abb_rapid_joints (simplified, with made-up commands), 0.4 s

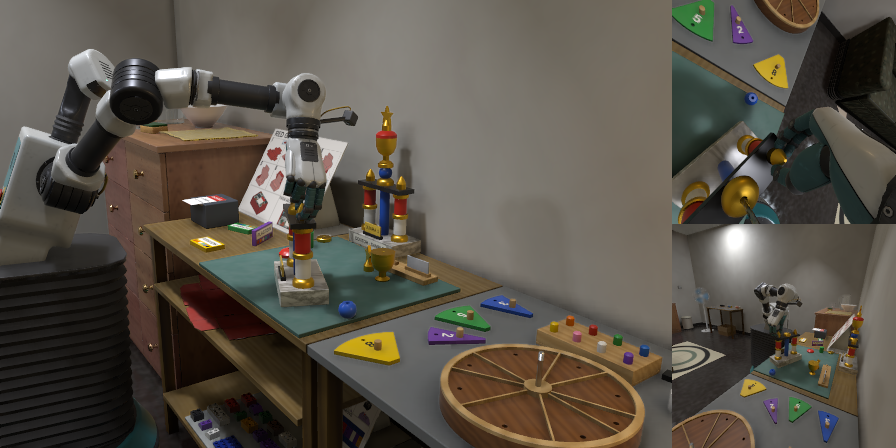R joints 0 138 73 124 -88 84, 495 -572 924, -11 36 -93, -13 -93 -35, 17, tips 14 30 124, 23 64 125, 6 61 125, -10 43 56, -22 42 51. Torso joints 77. Base. Camera 4 -1609 1210, 46 85 -27, 88 -48 0
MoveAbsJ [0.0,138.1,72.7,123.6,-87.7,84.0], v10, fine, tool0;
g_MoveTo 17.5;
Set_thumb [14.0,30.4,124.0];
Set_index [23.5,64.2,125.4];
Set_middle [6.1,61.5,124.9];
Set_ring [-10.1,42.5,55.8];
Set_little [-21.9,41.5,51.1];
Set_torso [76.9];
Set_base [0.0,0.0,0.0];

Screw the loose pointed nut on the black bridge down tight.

MoveAbsJ [-6.2,140.2,62.9,133.5,-97.7,112.7], v100, fine, tool0;
g_MoveTo 2.7;
Set_thumb [17.4,43.2,121.0];
Set_index [23.4,59.8,124.3];
Set_middle [5.9,56.4,122.9];
Set_ring [-10.1,43.5,55.8];
Set_little [-21.4,41.3,51.6];
